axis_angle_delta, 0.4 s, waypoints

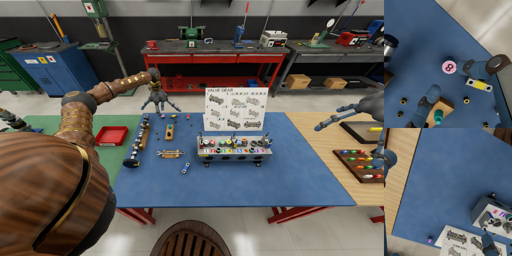R 652 -455 303, 0 0 -100, 0 100 0, 195, tips 0 -110 179, 146 0 157, 0 109 179, -146 0 157. L 760 519 74, 0 0 -100, 96 28 0, 44, tips 0 32 179, 146 0 157, 0 -31 178, -144 0 159. Base. Head 20 46. Camera 112 28 695, 65 24 -72, 35 -94 0

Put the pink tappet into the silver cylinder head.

right position: 0.0 0.0 0.0; thumb: 0.0 0.0 0.0; index: 0.0 0.0 0.0; ring: 0.0 0.0 0.0
left position: 0.2 -0.2 -4.5; rotation: 0.35 -0.93 -0.12 0.3; gripper: 4.5; thumb: 0.0 0.1 0.0; index: 0.0 0.0 0.0; ring: -0.2 0.0 -0.2
base: 0.0 0.0 0.0
